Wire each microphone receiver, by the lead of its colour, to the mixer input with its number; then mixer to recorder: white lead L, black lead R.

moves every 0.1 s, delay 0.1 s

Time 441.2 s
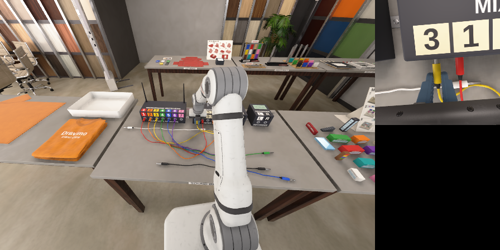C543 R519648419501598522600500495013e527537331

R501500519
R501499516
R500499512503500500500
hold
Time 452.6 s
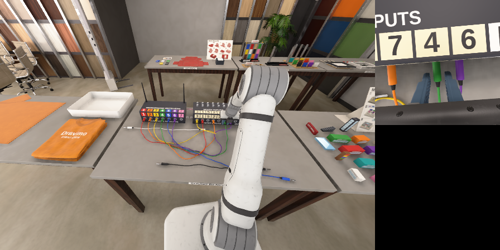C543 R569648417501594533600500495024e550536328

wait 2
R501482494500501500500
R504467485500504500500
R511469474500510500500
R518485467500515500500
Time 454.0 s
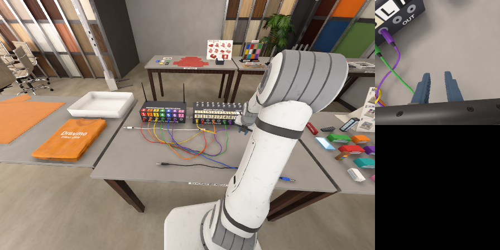C543 R589638383520594527579501439024e549523304

R521501464499520499500
R522501464500519499500
R522501464500519500500
R522501463500520500500
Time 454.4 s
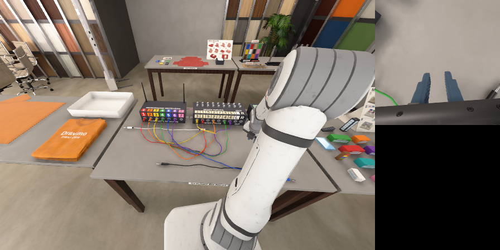C543 R598639368527594521559501419024e550520298

R521501463499520500500
R521501464499520499500
R521502464499519499500
R521501464500519499500
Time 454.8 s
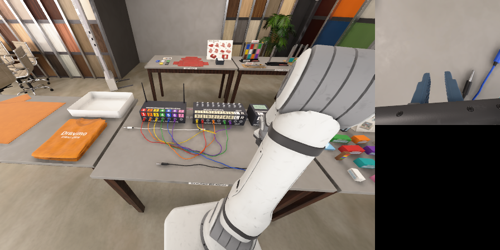C543 R607639352532594511533500406024e550519292

R521501463500520500500
R521501463500520500500
R521501463499519500500
R520501463499519499500
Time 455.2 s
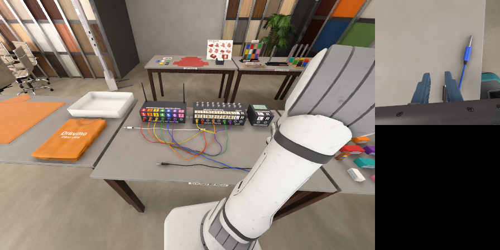C543 R616640337534594502505501400024e552519289

R520501464500520499500
R519501466500518500500
R512501478499512500500
hold
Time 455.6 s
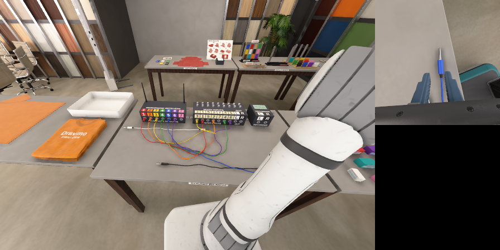C543 R624641322533594493479501402024e555519286

hold
R500499501
R501502500
R500518500500499500500
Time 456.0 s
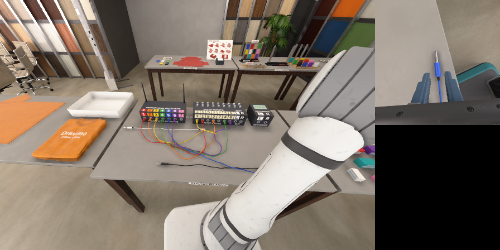C543 R624641322533594492477500403024e555519286

R500534500
R500536501500499500500
R500528501
R499518500
